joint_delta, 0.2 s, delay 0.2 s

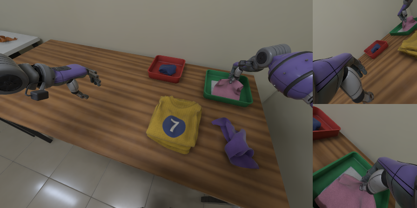R joints 87 48 -56 62 59 -55 16, 659 -395 82, -3 1 -100, 99 -10 -3, 0, tips 18 44 124, 22 57 127, 2 48 125, -11 42 119. L joints 69 78 -46 122 68 -42 16, 499 247 178, 20 -11 -97, -85 48 -23, 49, tips 15 -15 124, 21 -79 125, 4 -79 125, -13 -79 121. Torso joints 412. Base. Head 0 52. Camera 168 0 506, 62 0 -78, 0 -100 0

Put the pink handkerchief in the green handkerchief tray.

R515446499398499527459500t504543472i496466483m503488493r500500500 L500500500500500500500499t500500500i499501500m500500500r500500500 E500500
